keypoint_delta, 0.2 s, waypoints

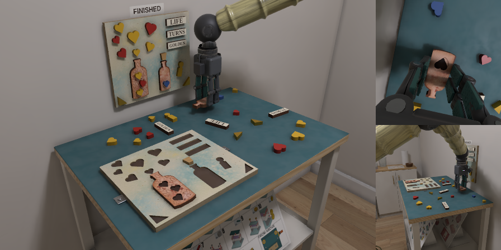R 58 427 992, 0 100 0, 68 0 -74, 41. Base. Camera 477, -1 47 88, 100 2 0

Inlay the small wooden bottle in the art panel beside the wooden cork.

R499486473511501501489501499 B500500500
